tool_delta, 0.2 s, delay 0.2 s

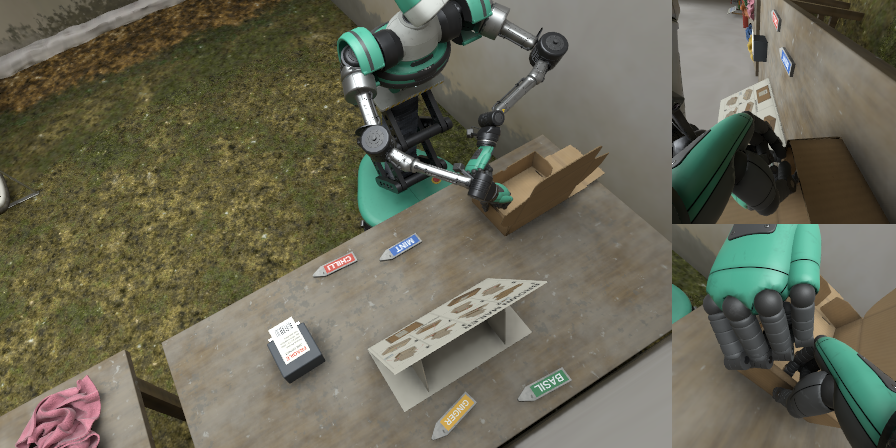R 331 1217 791, -7 100 -4, 83 8 55, 0, tips 15 40 124, 17 58 123, 7 46 63, -10 43 56, -22 42 51. L 322 1188 837, 33 70 -63, 85 7 52, 0, tips 18 -37 106, 19 -56 107, 6 -44 74, -10 -40 66, -22 -39 60. Base. Camera 2049, -11 84 53, 99 13 0

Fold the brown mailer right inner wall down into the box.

R499501502500501501500t501505498i501496498m500500500r499500501l500500500 L495509498498505501516t499510501i496479505m500500499r500500500l500501499 B500500500
